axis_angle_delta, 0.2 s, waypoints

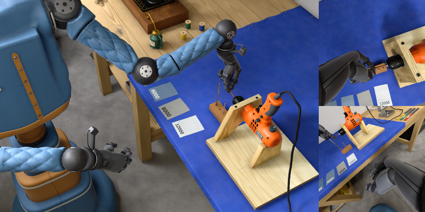R 387 254 119, -70 40 -59, 69 60 -40, 20, tips 16 29 124, 25 65 124, 6 65 124, -14 66 121. L 348 692 157, 30 -54 -78, 13 -79 60, 0, tips 25 -56 117, 26 -71 127, 6 -35 77, -12 -33 68. Camera 1077 63 1188, -57 28 -77, 46 89 -2

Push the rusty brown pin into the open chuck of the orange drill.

right gripper: 2.0; thumb: 0.0 0.0 0.0; index: 0.0 0.0 0.0; middle: 0.0 0.0 0.0; ring: 0.0 0.0 0.0
left position: 0.1 0.0 0.0; thumb: 0.0 -0.1 -0.1; index: 0.0 0.2 0.0; middle: 0.0 0.1 0.1; ring: 0.0 0.0 0.0
